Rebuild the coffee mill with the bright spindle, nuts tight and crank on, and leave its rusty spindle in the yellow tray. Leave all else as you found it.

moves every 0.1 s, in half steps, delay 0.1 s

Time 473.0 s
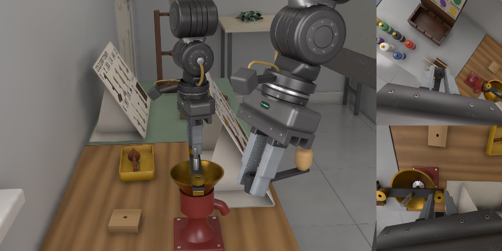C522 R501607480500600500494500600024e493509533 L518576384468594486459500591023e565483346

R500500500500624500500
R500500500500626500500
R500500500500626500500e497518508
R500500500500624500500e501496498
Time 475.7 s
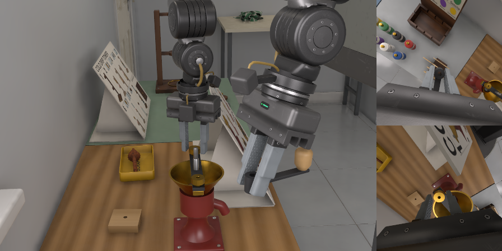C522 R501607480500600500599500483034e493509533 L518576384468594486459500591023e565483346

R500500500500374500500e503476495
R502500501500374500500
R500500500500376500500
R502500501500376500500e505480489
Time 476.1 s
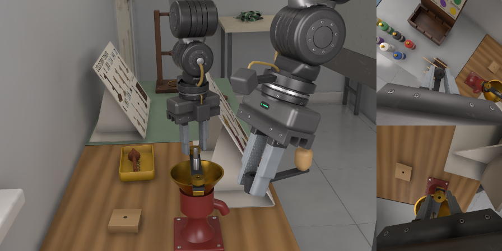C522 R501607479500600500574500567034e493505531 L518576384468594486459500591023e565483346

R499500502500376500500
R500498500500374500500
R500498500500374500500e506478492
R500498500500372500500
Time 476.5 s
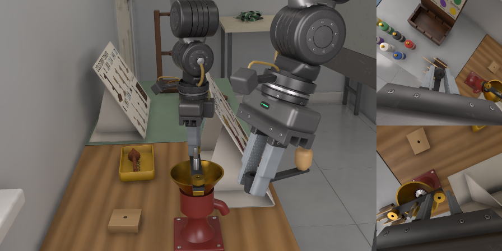C522 R501607480500600500494500600034e495501529 L518576384468594486459500591023e565483346

R500500500500376500500e508476484
R500500500500376500500
R502500501500374500500
R502500501500372500500e499498504
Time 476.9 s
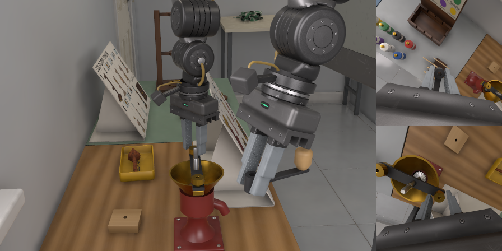C522 R501607480500600500419500558034e496497526 L518576384468594486459500591023e565483346

R500498500500376500500
R499500502501374498500e498504503
R500500500500372500500
R500500500500374500500
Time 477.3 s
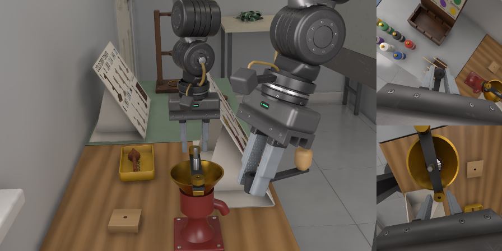C522 R501607480500600500404500473034e496497526 L518576384468594486459500591023e565483346

R500498500500400500466
R500500500500448500500
hold
hold
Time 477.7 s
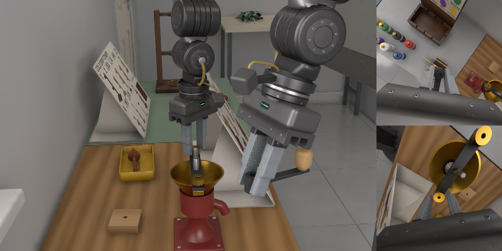C522 R501607480500600500434500425025e497495525 L518576384468594486459500591023e565483346

R500500500
hold
R500500500500526500500
R500500500500574500500
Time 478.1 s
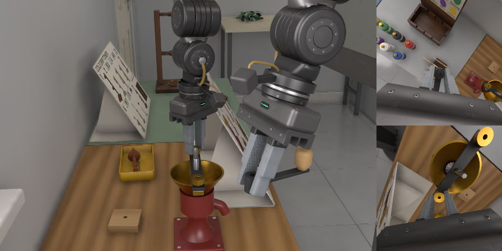C522 R501607480500600500429500430024e496496525 L518576384468594486459500591023e565483346

R500500500500610500500
R500500500498624499500
R500500500498626499500
R500500500500626500500e494518513
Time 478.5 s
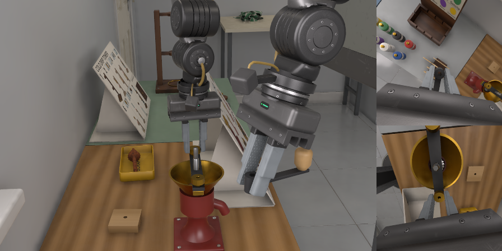C522 R501607480500600500400500506024e495501529 L518576384468594486459500591023e565483346

R500500500500624500500
R500500500500626500500
R500500500500628500500e496520507
R500500500500628500500
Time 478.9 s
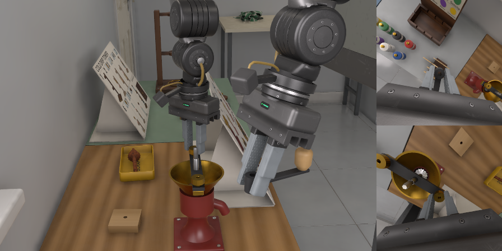C522 R501607480500600500441500581024e494505531 L518576384468594486459500591023e565483346

R500500500500628500500
R500500500500626500500
R500500500500626500500e496518509
R500500500500624500500
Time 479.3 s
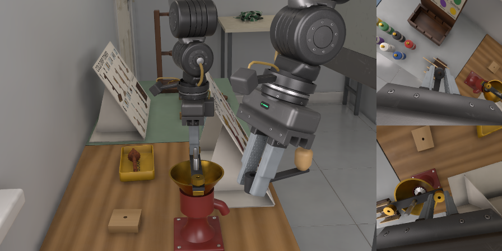C522 R501607480500600500527500596024e493509533 L518576384468594486459500591023e565483346

R500500500500626500500
R500500500500626500500e497518508
R500500500500628500500e500502500
R500500500500626500500e502492494
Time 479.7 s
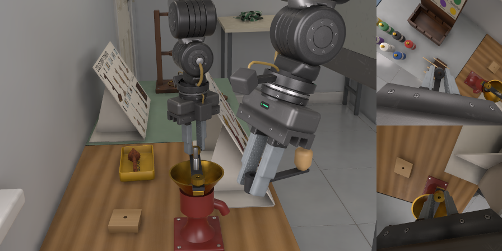C522 R501607480500600500592500539024e492512534 L518576384468594486459500591023e565483346

R500500500500626500500
R500500500500626500500e500510500
R500500500500626500500e501496498
R500500500500626500500
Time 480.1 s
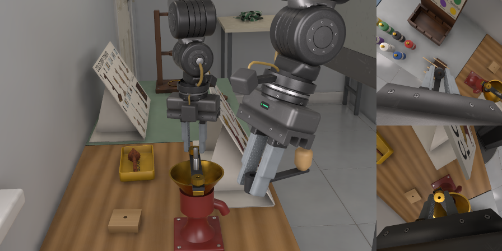C522 R501607480500600500588500453024e492512534 L518576384468594486459500591023e565483346

R500500500500600500500e500502500
R500500500500552500500
hold
hold
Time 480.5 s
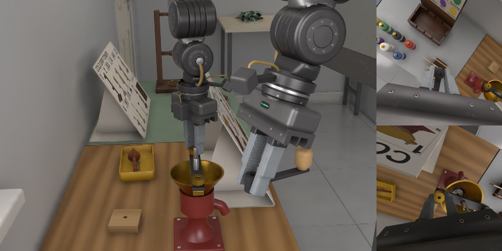C522 R501607480500600500558500419024e492512534 L518576384468594486459500591023e565483346

hold
R500500500500500500510
hold
R500498500
hold
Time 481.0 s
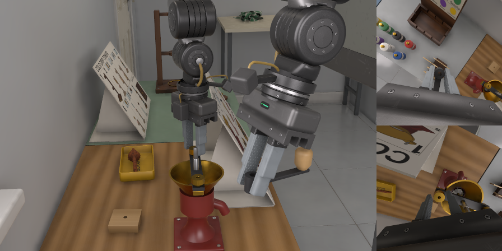C522 R501607480500600500558500419034e492512534 L518576384468594486459500591023e565483346

R500498500500472500500
R500500500500426500500
R500500500500390500500
R502500501500376500500e504478491
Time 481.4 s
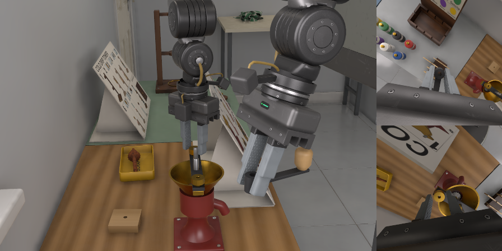C522 R501607480500600500587500451034e492511533 L518576384468594486459500591023e565483346

R502500501500374500500
R500498500500374500500
R500500500500374500500e504480491
R500500500500372500500
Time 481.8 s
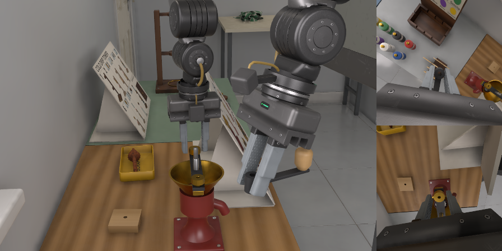C522 R501607480500600500593500538034e493506532 L518576384468594486459500591023e565483346

R500500500500374500500
R500498500500376500500e506474492
R500498500500374500500
R502500501500374500500
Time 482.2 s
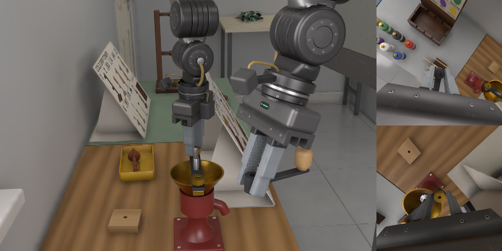C522 R501607480500600500528500596034e494502529 L518576384468594486459500591023e565483346

R500500500500374500500e506478492
R499500502500376500500
R500498500500376500500e508474488
R503500499500374500500
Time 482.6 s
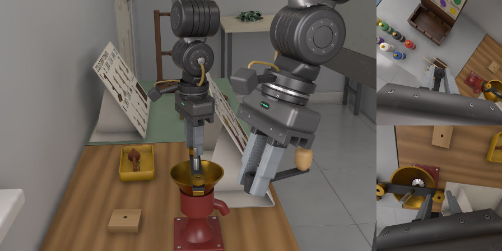C522 R501607480500600500443500582034e496498527 L518576384468594486459500591023e565483346

R500500500500374500500e500498500
R500500500500374500500
R499500502500374500500e497504508
R499498502500376500500
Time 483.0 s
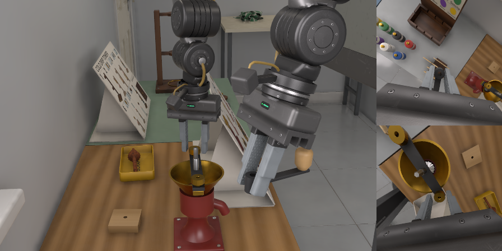C522 R501607479500600500400500506034e496497526 L518576384468594486459500591023e565483346

R502500501501374498500
R501500498500374500500e499502502
R500500500500400500465
R499500502500450500500
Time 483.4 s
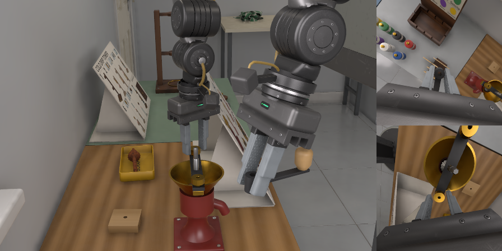C522 R501607479500600500428500430034e496497526 L518576384468594486459500591023e565483346

R499500502500484500500
R500500500
hold
hold
R500500500500528500500
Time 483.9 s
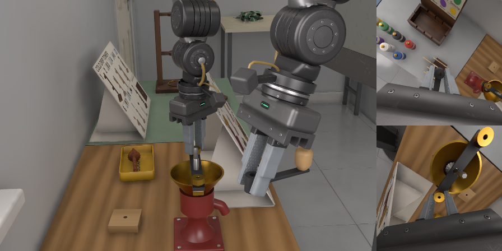C522 R501607480500600500434500425025e496497526 L518576384468594486459500591023e565483346

R500500500500574500500
R500500500500610500500
R500500500500624500500
R500500500500626500500
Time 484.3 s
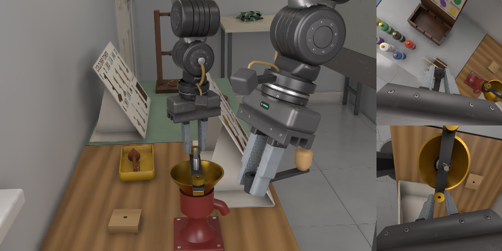C522 R501607480500600500402500482025e495501529 L518576384468594486459500591023e565483346

R500500500500626500500
R500500500500626500500e495518511
R500500500500628500500
R500500500500626500500
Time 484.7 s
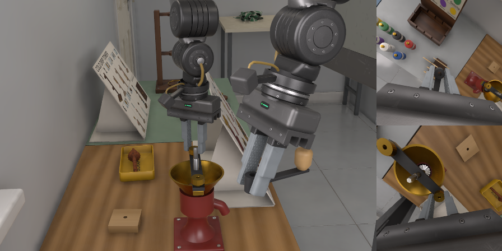C522 R501607480500600500425500566025e493505531 L518576384468594486459500591023e565483346

R500500500500626500500
R500500500500626500500e496516509
R500500500500624500500
R500500500500626500500
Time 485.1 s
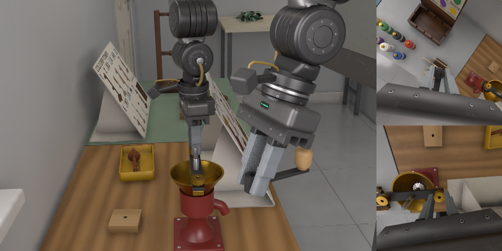C522 R501607480500600500504500600025e493509533 L518576384468594486459500591023e565483346

R500500500500628500500
R500500500500626500500e499516502
R500500500500628500500e502494494
R500500500500624500500
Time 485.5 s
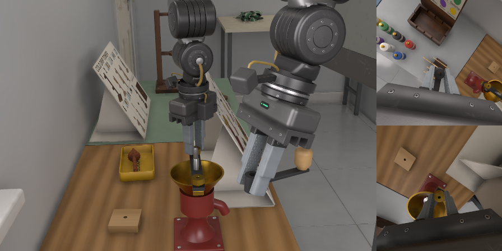C522 R501607480500600500581500558025e492512534 L518576384468594486459500591023e565483346

R500500500500626500500e501506498
R500500500500626500500e501496498
R500500500500626500500e502492494
R500500500500624500500
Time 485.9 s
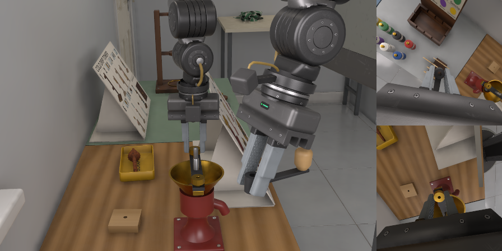C522 R501607480500600500596500473025e492511534 L518576384468594486459500591023e565483346

R500500500500626500500
R500500500500598500500
R500500500500552500500
hold
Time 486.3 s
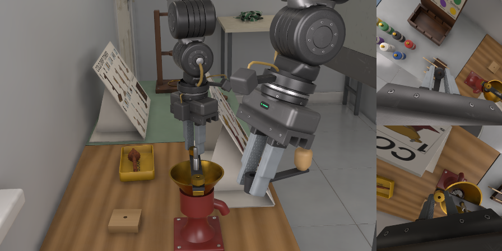C522 R501607480500600500559500419025e492515535 L518576384468594486459500591023e565483346

hold
hold
R500500500500500500510
R500500500500500500509
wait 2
